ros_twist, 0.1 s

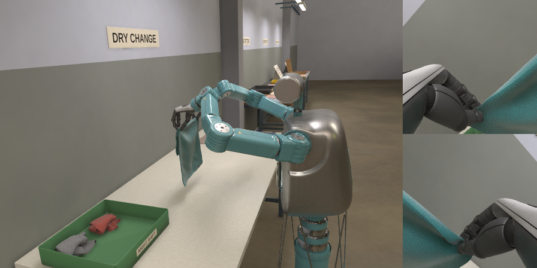R 622 -82 1187, 32 0 -95, 95 1 32, 2, tips 15 38 126, 21 55 126, 5 55 127. L 621 135 1185, 32 1 -95, -95 -1 -32, 1, tips 16 -34 125, 21 -50 125, 6 -51 126. Base. Camera -5 1443 1539, 35 -90 -26, -93 -35 -5

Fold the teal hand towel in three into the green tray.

right_twist: {linear: {x: 0.070, y: 0.000, z: 0.060}, angular: {x: 0.03, y: -0.12, z: -0.04}}
right_gripper: {position: 0.000}
right_thumb: {thumb_x: 0.000, thumb_y: 0.000, thumb_z: 0.000}
right_index: {index_x: 0.000, index_y: 0.000, index_z: 0.000}
right_middle: {middle_x: 0.000, middle_y: 0.000, middle_z: 0.000}
left_twist: {linear: {x: 0.072, y: -0.003, z: 0.063}, angular: {x: 0.00, y: -0.11, z: 0.01}}
left_gripper: {position: 0.000}
left_thumb: {thumb_x: 0.000, thumb_y: 0.000, thumb_z: 0.000}
left_index: {index_x: 0.000, index_y: 0.000, index_z: 0.000}
left_middle: {middle_x: 0.000, middle_y: 0.000, middle_z: 0.000}
cmd_vel: {linear: {x: 0.000, y: 0.000}, angular: {z: 0.00}}
